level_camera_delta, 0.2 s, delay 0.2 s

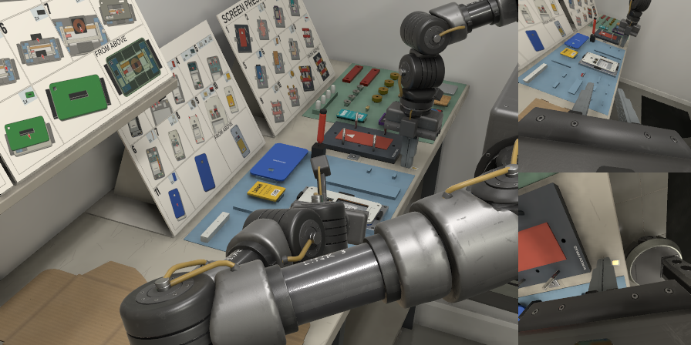R 347 813 1532, -1 100 1, 90 2 -44, 0. L 143 679 1085, 20 44 88, 97 0 -23, 40. Base. Camera 823, 2 49 87, 100 -4 0

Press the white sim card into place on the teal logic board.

R504501498500495500505 L500500500 B500500500
